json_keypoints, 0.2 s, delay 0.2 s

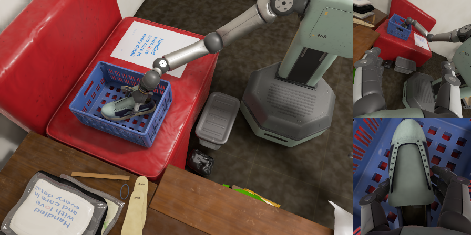R 544 -771 480, 27 -48 -83, -86 -50 1, 81, tips 0 -52 145, 23 49 147, 0 47 147, -23 45 147. L 504 138 796, -14 -95 -27, -93 3 38, 126, tips 0 76 145, 23 -74 147, 0 -74 147, -23 -74 147. Camera 1028 -255 1596, -40 -22 -89, -39 92 -5
{"right": {"points": [511.4, -713.7, 579.8, 588.0, -746.0, 479.6, 500.6, -796.8, 480.1], "thumb": [0.0, -51.5, 144.9], "index": [23.0, 48.6, 146.7], "middle": [0.0, 47.3, 146.8], "ring": [-23.0, 45.4, 146.7]}, "left": {"points": [520.2, 252.0, 828.3, 436.1, 139.5, 823.7, 571.3, 135.7, 768.4], "thumb": [0.0, 75.8, 144.9], "index": [23.0, -74.1, 146.5], "middle": [0.0, -74.1, 146.5], "ring": [-23.0, -74.1, 146.5]}}

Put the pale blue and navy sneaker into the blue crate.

{"right": {"points": [507.2, -704.3, 638.0, 598.1, -728.3, 537.8, 482.4, -795.6, 538.3], "thumb": [0.0, -67.7, 145.0], "index": [23.0, 65.0, 146.8], "middle": [0.0, 64.9, 146.9], "ring": [-23.0, 64.5, 146.8]}, "left": {"points": [520.0, 252.1, 828.2, 436.0, 139.6, 823.6, 571.3, 135.8, 768.4]}}
